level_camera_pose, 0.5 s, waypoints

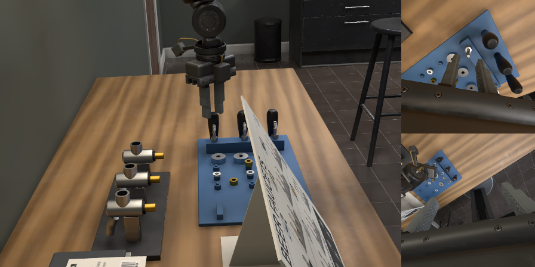R 98 41 1326, 0 100 0, 36 0 93, 110. L 6 440 1138, 0 100 0, 73 0 68, 29. Camera 552, -2 40 92, 100 5 0
R524510582500600500536500593110 L501610535500600500573500568029

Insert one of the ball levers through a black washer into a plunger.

L502620535500600500573500568029
